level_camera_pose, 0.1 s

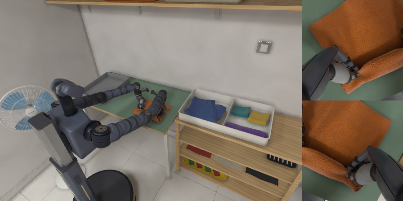R -54 1087 1234, -50 76 -42, 41 63 66, 0, tips 15 34 125, 22 50 125, 4 49 124, -12 47 122, -27 49 109. L -186 1088 1322, -17 76 -63, -41 -64 -66, 0, tips 15 -34 126, 21 -49 125, 4 -48 125, -13 -47 121, -28 -49 110. Base. Camera 1880, -6 60 80, 100 9 0
R487772558450576458541563566000t500500500i500500500m500500500r500500500l500500500 L453772580483576437459436434000t500500500i500500500m500500500r500500500l500500500 B500500500

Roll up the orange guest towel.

R487772559451577458542563566000t501518494i499491497m500498499r500501500 L454772581483576438459437434000t502480493i499510496m500502499
